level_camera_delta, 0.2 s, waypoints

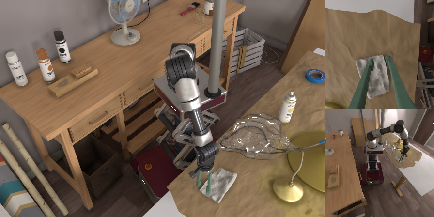R 145 1307 843, 1 100 0, -78 1 62, 37. Camera 2111, -2 69 72, 100 3 0

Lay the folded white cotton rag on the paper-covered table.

R500501501499496499481
